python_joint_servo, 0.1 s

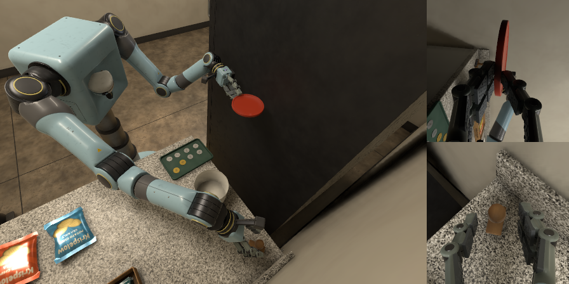R joints 63 21 47 19 -65 163, 785 -455 977, 69 -4 -72, 0 -100 6, 52. L joints 37 -1 98 53 -67 53, 655 62 1097, 65 -74 -14, 9 -11 99, 9. Torso joints 407. Camera 658 -615 1633, -9 61 -79, 98 19 4
right.servo_j([1.096, 0.360, 0.823, 0.339, -1.135, 2.848])
right.gripper.move(0.052)
left.servo_j([0.642, -0.025, 1.717, 0.918, -1.174, 0.917])
left.gripper.move(0.009)
torso.move(0.407)

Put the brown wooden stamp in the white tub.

right.servo_j([1.148, 0.343, 0.681, 0.328, -1.045, 2.815])
left.servo_j([0.642, -0.025, 1.717, 0.919, -1.173, 0.916])
left.gripper.move(0.000)
